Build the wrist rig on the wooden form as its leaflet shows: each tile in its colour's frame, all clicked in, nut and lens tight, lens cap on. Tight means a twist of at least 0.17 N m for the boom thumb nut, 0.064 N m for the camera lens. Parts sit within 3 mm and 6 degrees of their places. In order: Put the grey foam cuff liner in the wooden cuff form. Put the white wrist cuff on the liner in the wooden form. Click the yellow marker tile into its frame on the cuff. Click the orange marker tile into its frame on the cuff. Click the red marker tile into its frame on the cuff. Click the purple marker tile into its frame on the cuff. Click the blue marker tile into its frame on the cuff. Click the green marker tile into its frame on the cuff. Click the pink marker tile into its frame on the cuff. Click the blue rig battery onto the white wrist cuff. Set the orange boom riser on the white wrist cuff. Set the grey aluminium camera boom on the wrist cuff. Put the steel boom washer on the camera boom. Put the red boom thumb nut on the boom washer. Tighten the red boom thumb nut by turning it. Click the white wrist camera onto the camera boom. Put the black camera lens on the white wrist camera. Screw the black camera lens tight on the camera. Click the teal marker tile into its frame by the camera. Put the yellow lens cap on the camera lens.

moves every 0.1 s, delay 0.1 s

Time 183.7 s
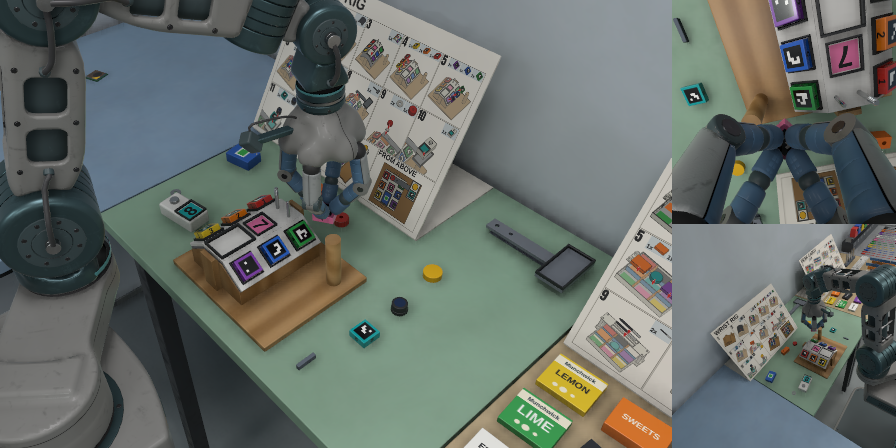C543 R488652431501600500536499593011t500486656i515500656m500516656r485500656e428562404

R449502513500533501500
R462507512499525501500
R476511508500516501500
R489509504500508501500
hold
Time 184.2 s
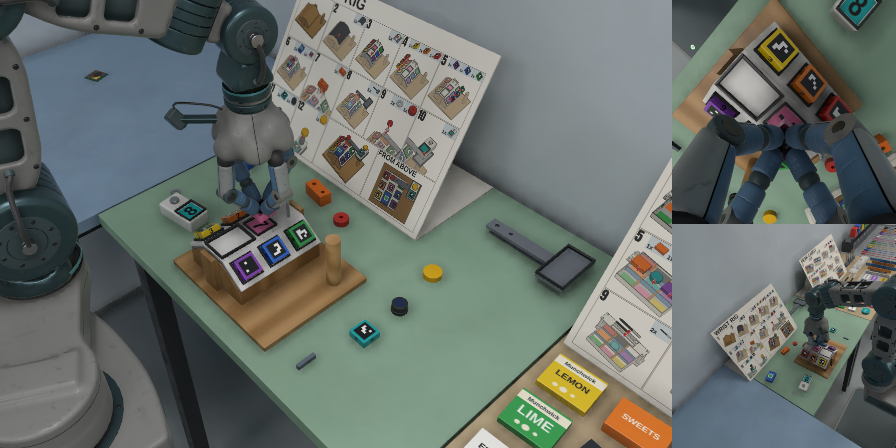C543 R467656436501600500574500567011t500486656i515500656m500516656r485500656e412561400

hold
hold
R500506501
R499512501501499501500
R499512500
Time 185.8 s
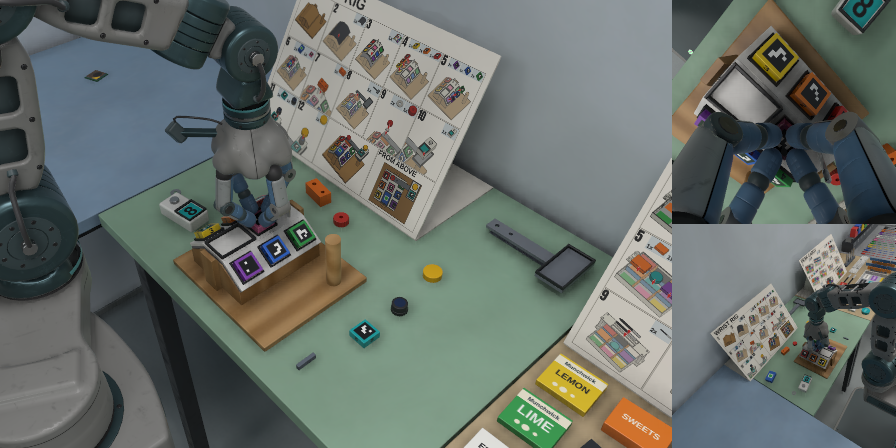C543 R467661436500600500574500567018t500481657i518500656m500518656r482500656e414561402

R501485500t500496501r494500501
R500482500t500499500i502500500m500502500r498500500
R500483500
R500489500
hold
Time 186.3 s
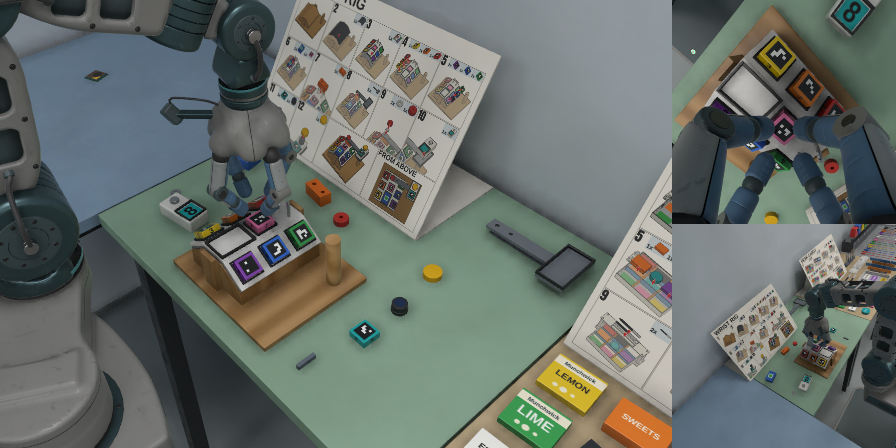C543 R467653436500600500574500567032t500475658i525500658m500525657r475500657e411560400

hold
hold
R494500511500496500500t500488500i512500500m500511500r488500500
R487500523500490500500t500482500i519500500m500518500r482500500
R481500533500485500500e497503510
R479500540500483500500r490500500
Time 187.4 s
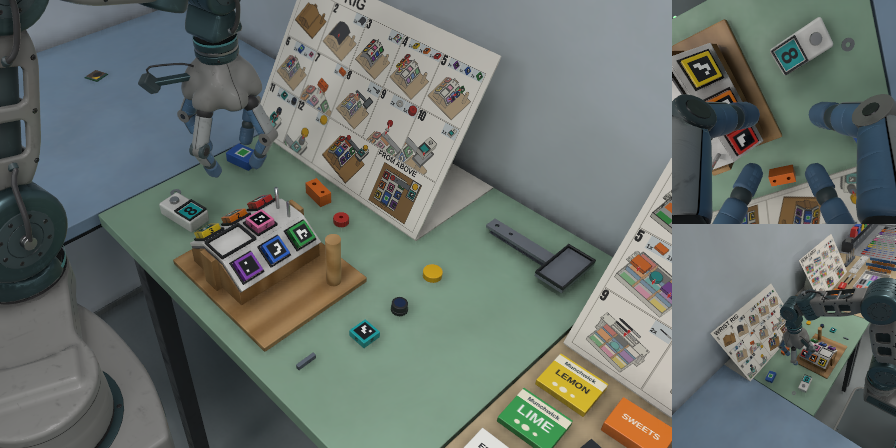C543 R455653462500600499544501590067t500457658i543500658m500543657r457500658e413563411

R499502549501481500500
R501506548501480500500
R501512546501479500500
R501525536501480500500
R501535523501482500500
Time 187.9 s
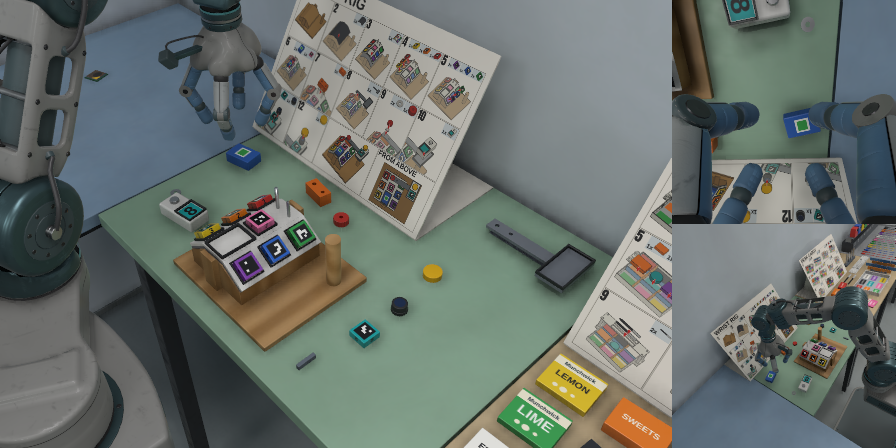C543 R454655490500600499505501600068t500457658i543500658m500543657r457500658e422572429

R502533512501488500500
R502525504501493500500e501510508
R501514500
hold
hold
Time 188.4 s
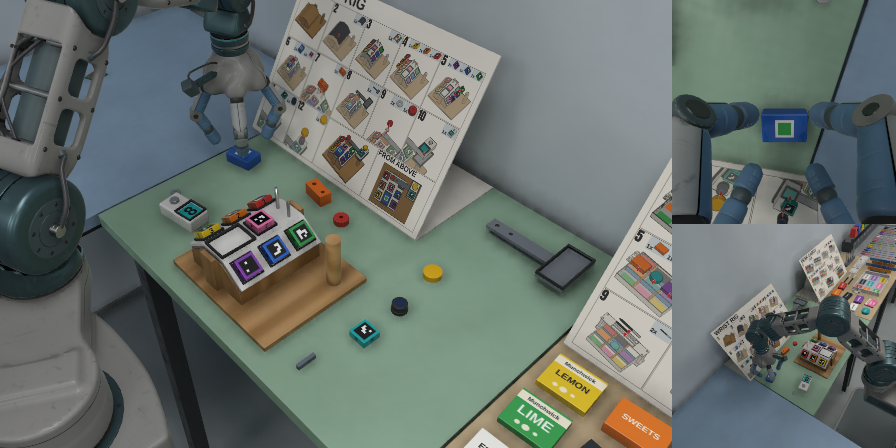C543 R454670497499600499484501599068t500457658i543500658m500543657r457500658e425578437

hold
R501508500501500500500
R501515500501500499500
R501517500
R500514500
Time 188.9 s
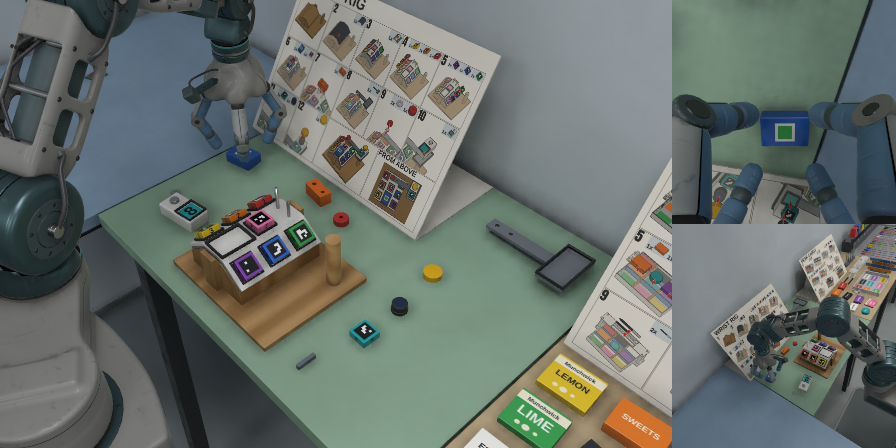C543 R454673497500600500485500599068t500457658i543500658m500543657r457500658e425579438

R500512500
R500511500
R500507500
hold
hold
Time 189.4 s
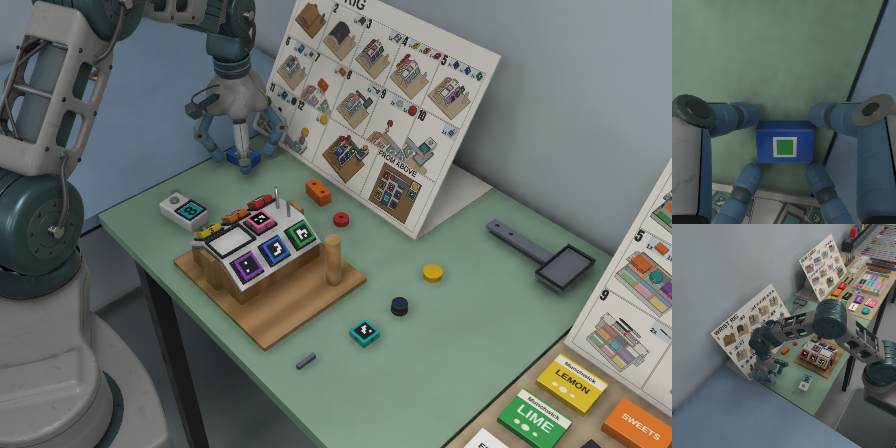C543 R454679498501600500485500599068t500457658i543500658m500543657r457500658e426581440

hold
Rt500506500i495500500m500495500r505500500
hold
Rt500506500i495500500m500495500r505500500
Rt500505500i495500500m500495500r505500500
Rt500505498i493500498m500494498r507500498
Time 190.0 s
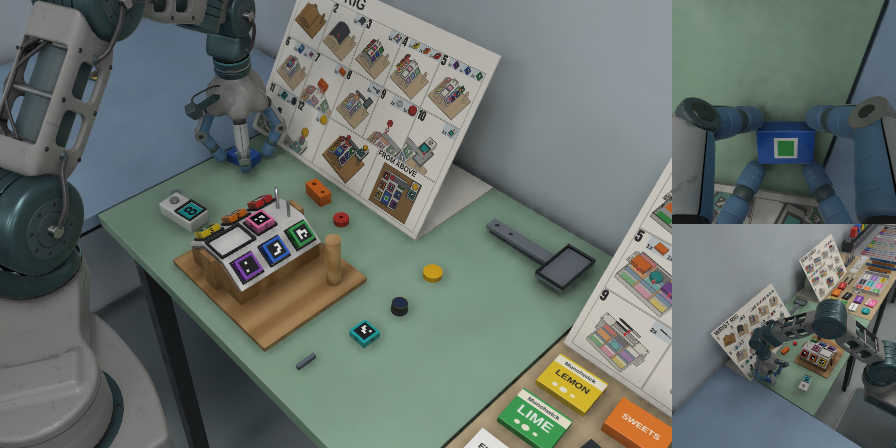C543 R454679497501600500485500599058t500462658i539500657m500539657r461500658e426581440

Rt500514495i480500493m500480493r520500493
Rt500520491i470500486m500469486r531500486
Rt500518493i473500488m500472488r528500488
Rt500516494i475500490m500475489r526500489
Ri477500491m500475490
Rt500515495r525500490
R500498500m500476490
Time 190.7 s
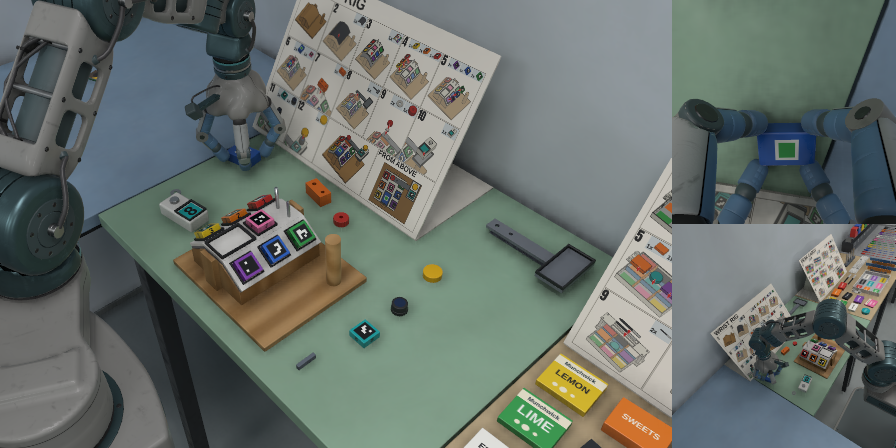C543 R454679497501600500485500599049t500467656i534500656m500535657r465500657e426581440

R500489499
R499480495500503500500
R497478479500515500500t500514495i479500492m500477491r523500491
R495480462500528501500t500513495m500478491
R494483452500534501500i480500492r522500491
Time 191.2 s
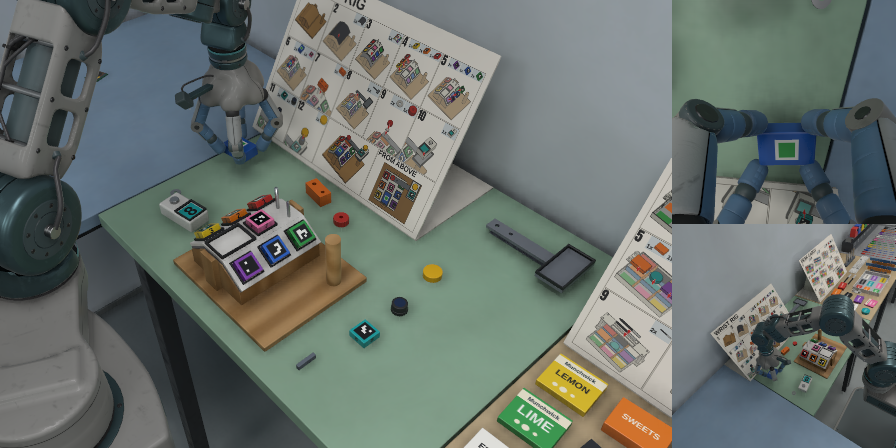C543 R454673494501600500494500600050t500467656i534500656m500535657r465500657e423577435

R494485449500537500500
R493486448499538500500
R494486447499538501500
R498486447499538501500
R502485447499538501500
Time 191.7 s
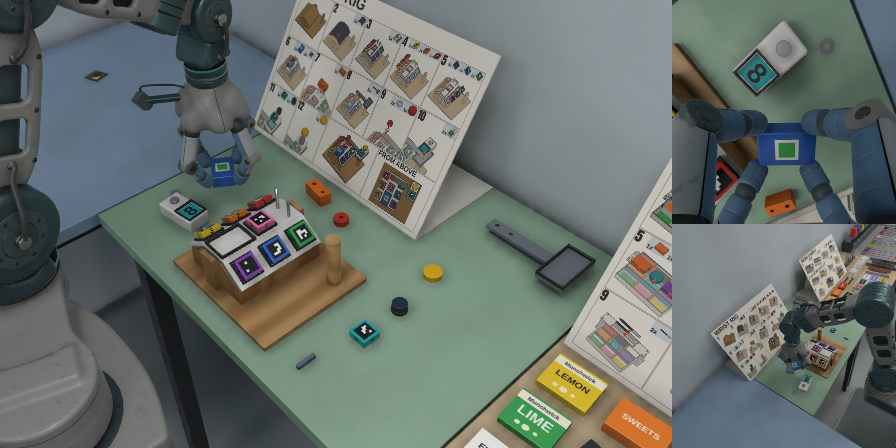C543 R450664464500600501564499577050t500467656i535500656m500535657r464500657e413565414

R506485448499538501500
R510486448499538501500
R513487449499538501500
R514488452499536501500
R512496463498528500500
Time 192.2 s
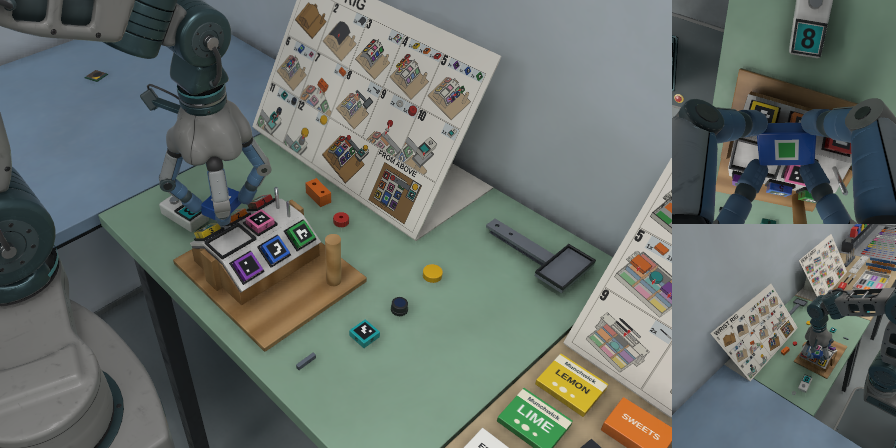C543 R454656436500600501599500517050t500467656i535500656m500535657r464500657e403560397

R509505476498518500500
R505506489499509500500
hold
R500500499
hold
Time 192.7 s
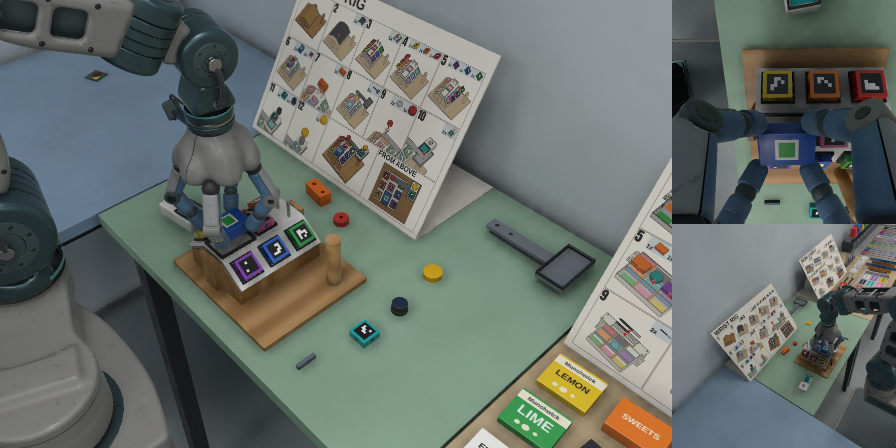C543 R457657427500600500600500493050t500467656i535500656m500535657r464500657e401560395

hold
R500505499499500499500
R499511499498500499500m499478491r523500490
R499511499499500499500m499478491
R500508499m499478491
R500506499i479500492m499478491r523500491
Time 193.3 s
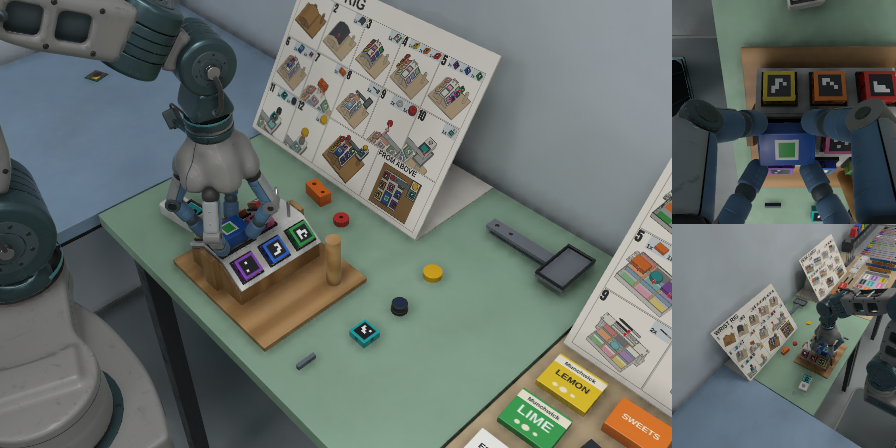C543 R457661427501600499600499494050t500467656i535500656m500535657r465500657e402560396

R500506500m499478491
R500505500m498477491
Ri478500491m498477490r524500490
Rt500514495i477500491m498476490r525500490
Rm498476490r525500489
Rt500511497i482500494m499481493r519500493
R500502500t500504499i494500498m500494498r507500498
R500500500t500499500i501500500m500501500r499500500
R500499500t500497500i503500500m500503500r497500500
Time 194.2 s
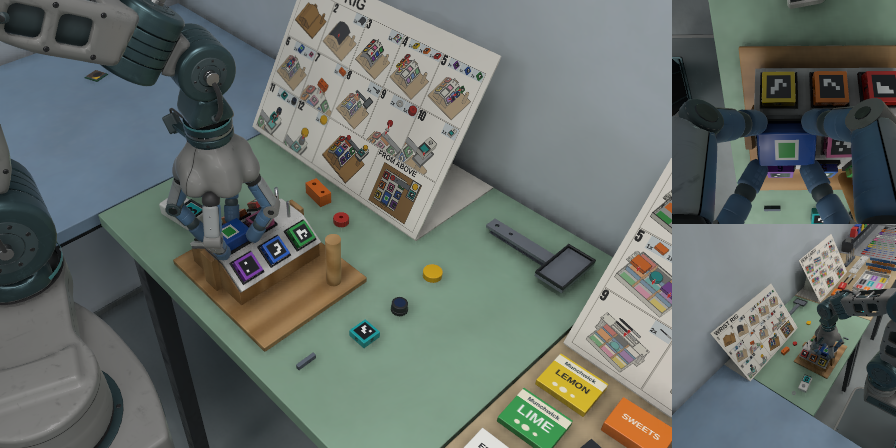C543 R457662427501600499600499494051t500466657i535500656m500536657r464500657e402560396

R500498500t500496500i504500500m500504500r496500500
R500489500
R502479502r499500500
R507474510500501500500t500498500r499500500
R515475521500503501500t500498500i502500500m500501500
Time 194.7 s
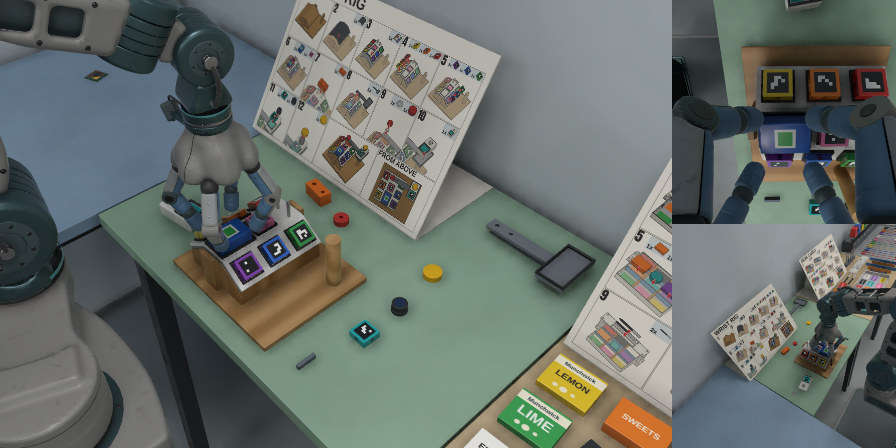C543 R457656428502600499600498493059t500462657i539500657m500540657r460500657e400560395

R523484532500503501500t500497501i502500501m500501501r498500501
R527494539500503501500e532506525
R529499543500503501500m500501501
R529501544501503500500i501500500m500501500
R530502543501503500500
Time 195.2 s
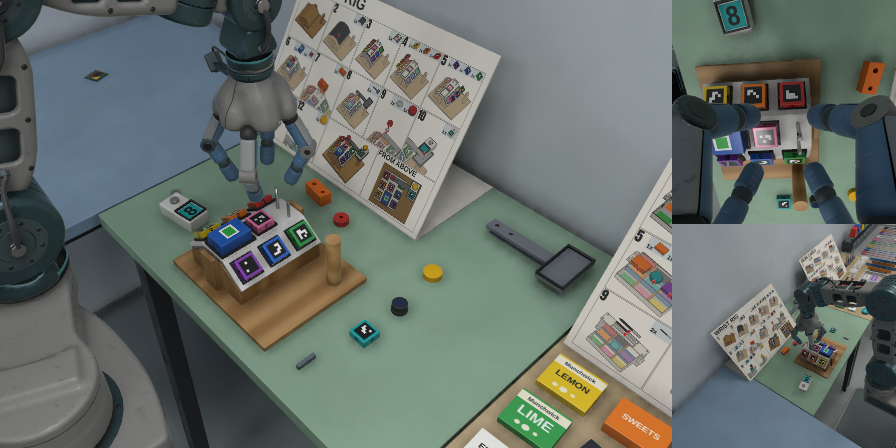C543 R470650446500600498599500488064t500458658i541500657m500541658r458500658e414562404

R529504542501503500500
R528510542502503500500
R526518539502503500500
R520530529501503499500
R513539518501503499500
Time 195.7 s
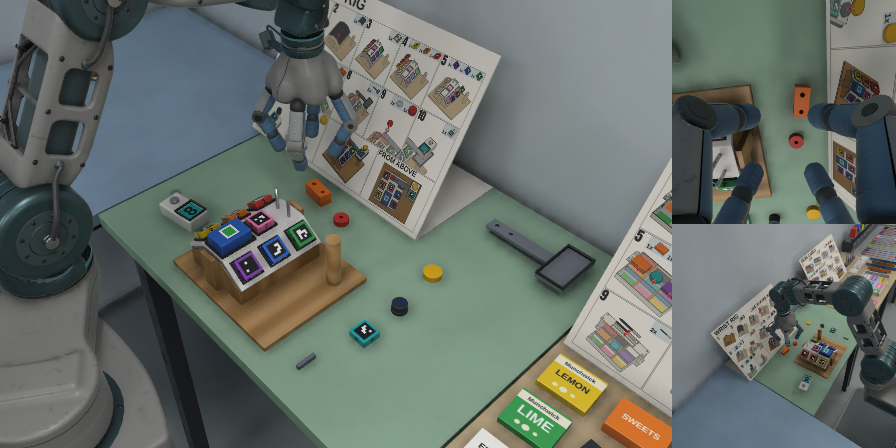C543 R485655468499600499598501482065t500458658i542500657m500542657r458500658e433570420

R507537509
R503529504
R501516501
hold
hold
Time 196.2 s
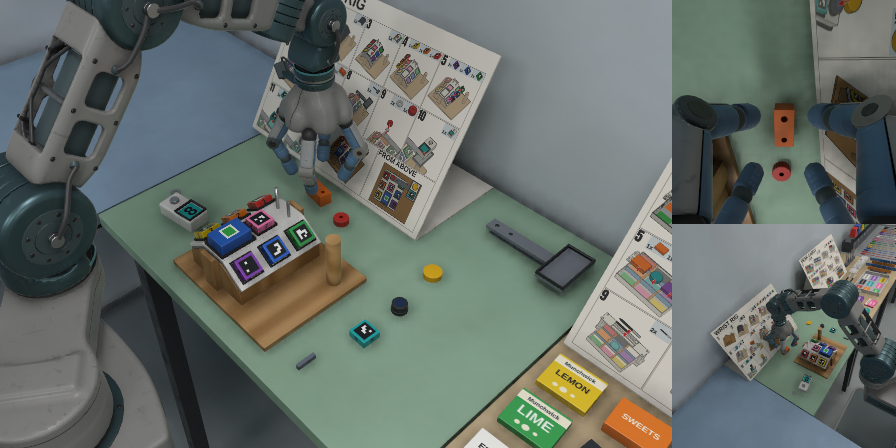C543 R487670472500600499598500480065t500458658i542500657m500542657r458500658e440576426

hold
R500508500t500505500i495500500m500495500r506500500
R499515500500501500500
R499516500t500505500m500495500r506500500
R500514500t500503500i496500500m500496500r504500500
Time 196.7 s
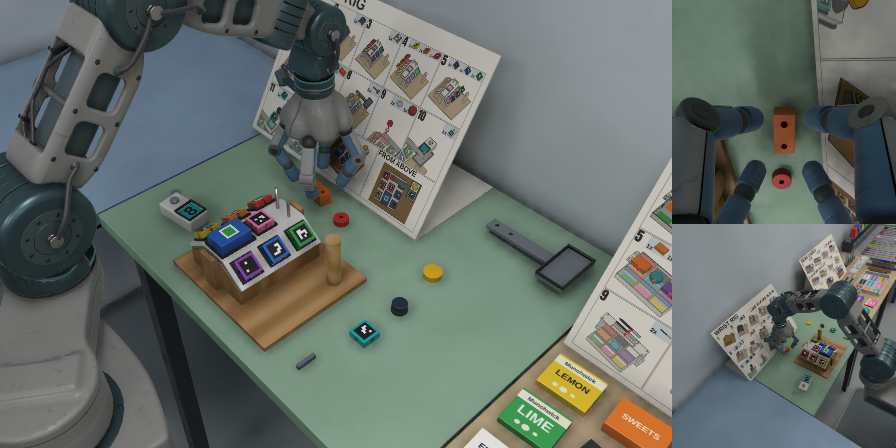C543 R487674472500600500598500479056t500463658i538500657m500538657r463500658e440577427

R500512500t500506498i492500498m500492498r509500497e500507503
R500511500t500501500i498500500m500498500r501500500
R500506500
Rr497500501
R500500500
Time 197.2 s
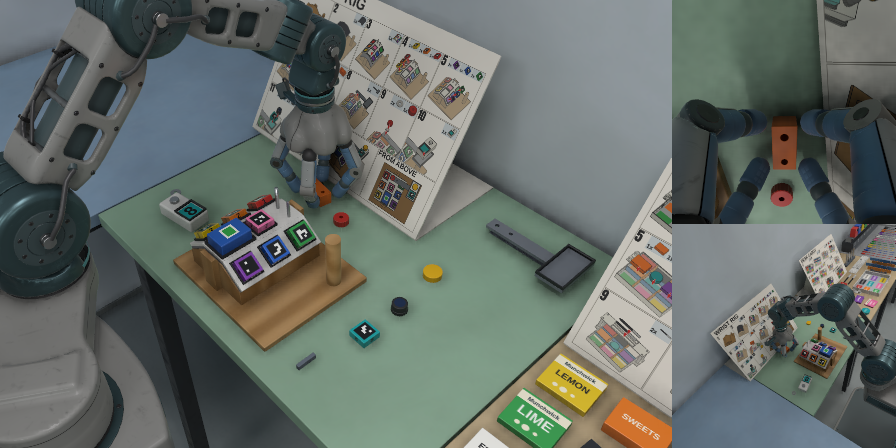C543 R487679472500600500598500479049t500466657i534500657m500534657r467500657e441580429

hold
R500500500
hold
hold
R501500500
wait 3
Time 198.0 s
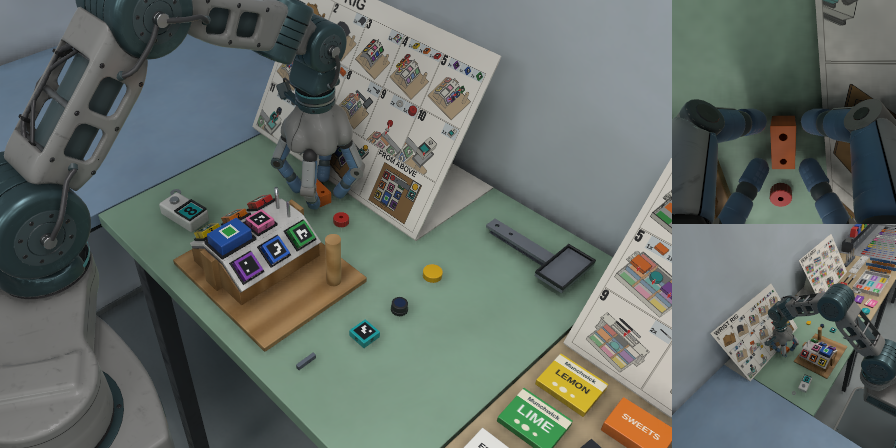C543 R487679472500600500598500479050t500465657i535500657m500534657r466500657e441580429

Rt500505500i490500500m500496500r505500500
hold
Rt500505500i496500500m500496500r505500500
Rt500505500i497500500m500496500r505500500
Rt500505500m500496500r505500500
Rt500501500m500496500
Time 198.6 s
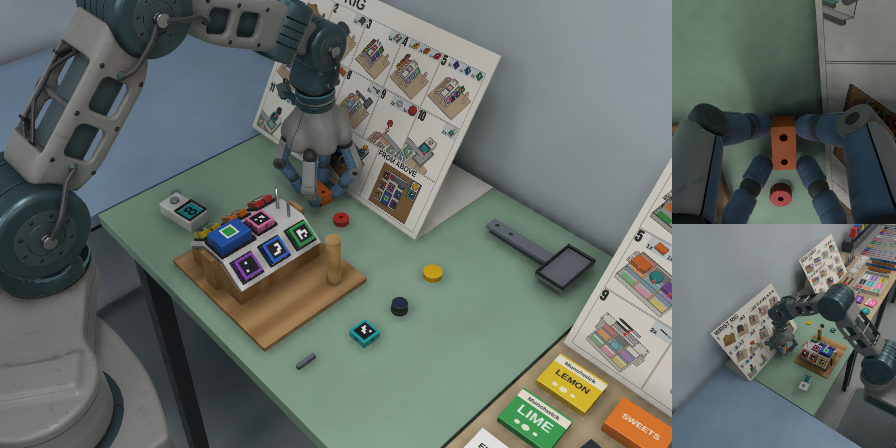C543 R487679472500600500598500479039t500472658i527500657m500529657r472500658e441580429

Rt500504498i494500498m500494498r506500498
Rt500512494i481500491m500482492r517500491
Rt500519490i472500485m500473486r527500485
Rt500517492i475500486m500476487r524500487
Rt500517492i474500485m500475486r525500486
Rt500519491i471500483m500472484r528500484
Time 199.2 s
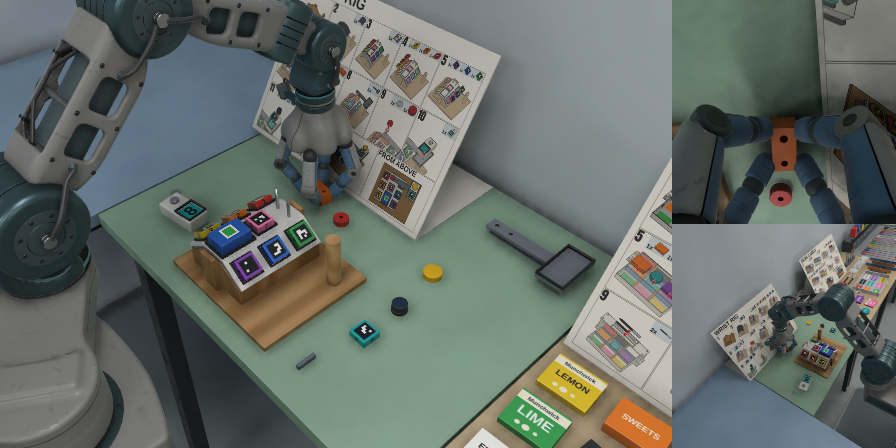C543 R487679472500600500598500479032t500475656i524500656m500526656r476500656e441580429

Ri470500482m500471483r529500483
R500494499t500520490i469500482
R500483499
R496473491500499500500
R490466477500496500500
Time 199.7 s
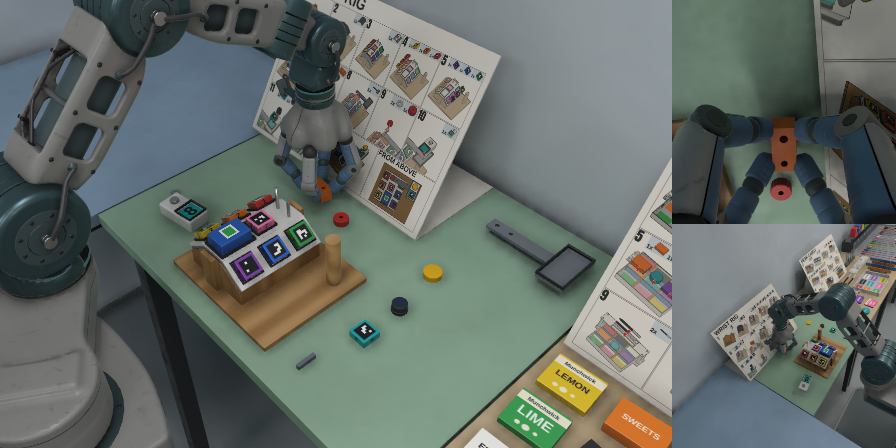C543 R487676472500600500598500479031t500475656i524500656m500525656r476500656e440578428

R485463466500495500500
R484463462500494500500
R484464461500494501500
R484464460499494501500
R485471464499495501500
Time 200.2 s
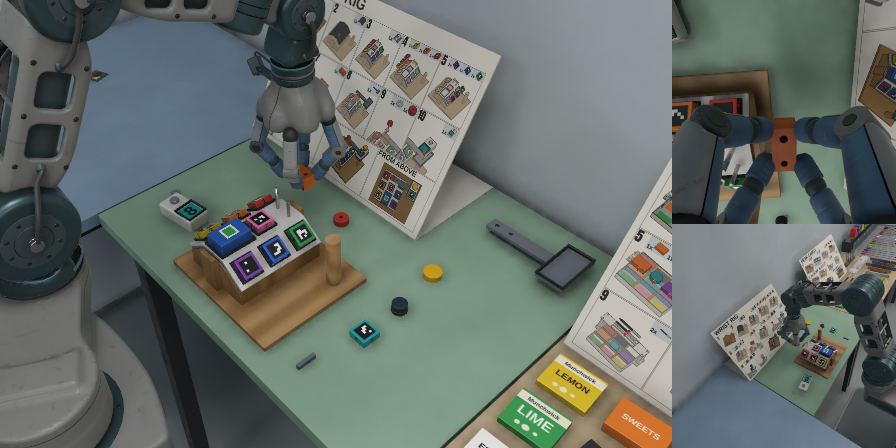C543 R480657455501600501599500488031t500475656i524500656m500525656r476500656e427566413

R488486474499496501500
R493497484
R498500493499499500500
hold
hold
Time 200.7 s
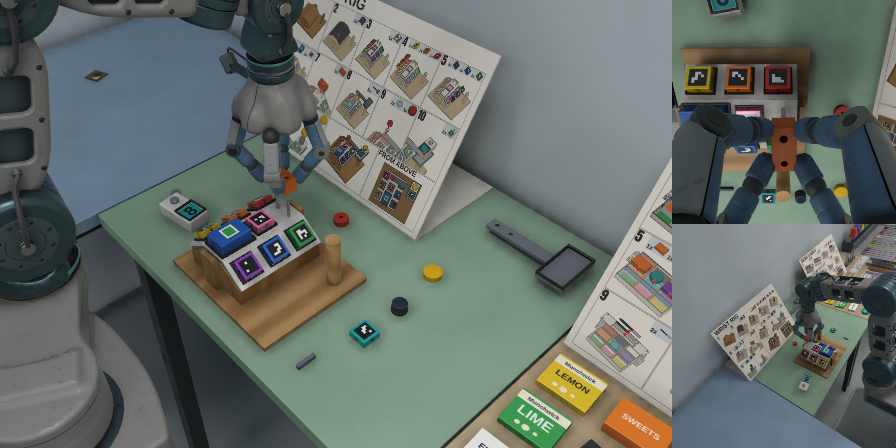C543 R475649443500600501600500494031t500475656i524500656m500525656r476500656e417562405

hold
R499506500500501501500
R499512500500502501500
R499514500500502500500
R500512500
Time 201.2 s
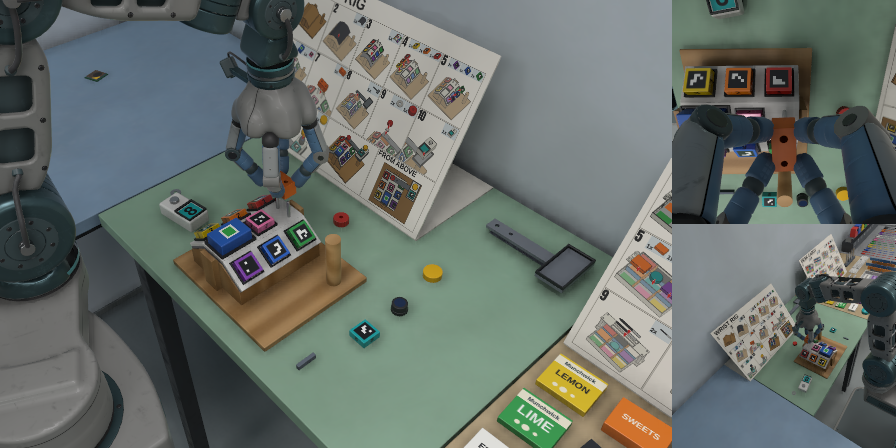C543 R475652443499600500600501493031t500475656i524500656m500525656r476500656e418562405

R499512500
R500513500
R500513500
R500512500t500519491i469499481m501471483r529499483
R500511500
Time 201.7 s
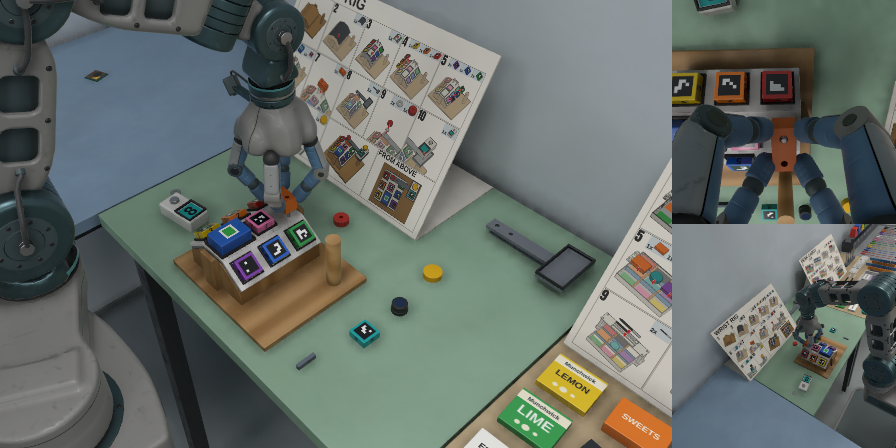C543 R475659443500600500600500492031t500475656i524500656m500525656r476500656e420563407

R500509500
R500505500
hold
hold
R500501499t500510496i483499492m501484493r515499493
R500500499t500501500i501500500m500501500r500500501
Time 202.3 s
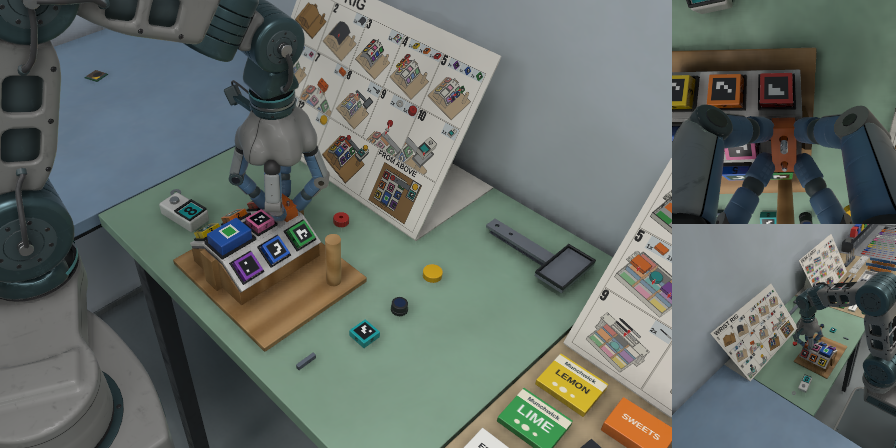C543 R475662443500600501600500492031t500475656i524500656m500525656r476500656e421564407

Rt500498500i502500500m500502500r498500500
R500499500t500496500i504500500m500504500r496500500
R500490500t500494500i506500500m500505500r493500500
R503480498t500493501i508500501m500507501r491500501
R517480490m500505501
R533487481r497500501
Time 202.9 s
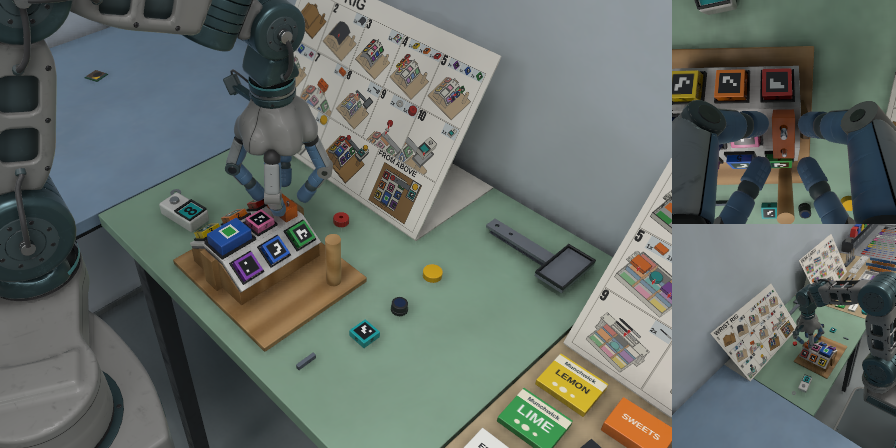C543 R476656442500600501600500492047t500467657i532500657m500533657r468500657e420563406

R543494476499500501500i501500500r499500500
R545498474
R547500478e533509503
R550500482
R551501489
